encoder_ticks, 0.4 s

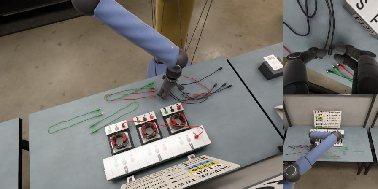R joints 94 37 -126 106 -61 -2 -155, 659 -237 22, -9 -3 -100, 67 -74 -4, 19, tips 0 -21 158, 15 20 160, -15 20 160. Torso joints 863. Base. Camera 1164 -423 992, -46 2 -89, 14 99 -5
3114,2464,616,3258,1358,2021,284,19,0,-21,158,15,20,160,-15,20,160,863,0,0,2048

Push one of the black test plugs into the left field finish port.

3097,2461,614,3248,1368,2011,283,14,0,-19,157,15,18,159,-15,17,159,864,0,0,2048
